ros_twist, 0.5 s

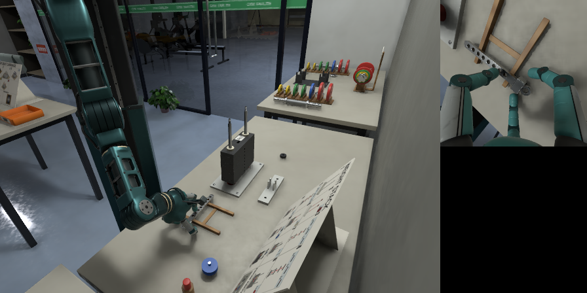R 276 210 27, -30 31 -90, 62 -65 -43, 60, tips 0 -38 152, 33 19 153, -33 19 153. Base. Camera 854 194 636, -84 20 -51, 25 97 -4

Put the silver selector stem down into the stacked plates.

twist: {linear: {x: 0.000, y: 0.000, z: 0.000}, angular: {x: 0.02, y: 0.01, z: 0.00}}
gripper: {position: 0.045}
thumb: {thumb_x: 0.000, thumb_y: 0.000, thumb_z: 0.000}
index: {index_x: -0.024, index_y: -0.015, index_z: 0.006}
middle: {middle_x: 0.022, middle_y: -0.014, middle_z: 0.005}
cmd_vel: {linear: {x: 0.000, y: 0.000}, angular: {z: 0.000}}
